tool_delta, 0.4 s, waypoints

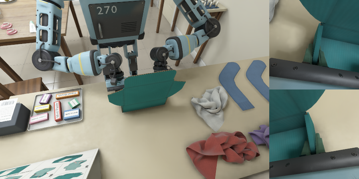R -54 601 365, 14 82 -55, -97 1 -23, 10. L 160 598 415, 15 81 -56, -97 3 -22, 11. Base. Camera 627, 2 80 60, 100 -2 0

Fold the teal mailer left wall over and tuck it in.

R492500511500501500499 L491502512502499501499 B500500500
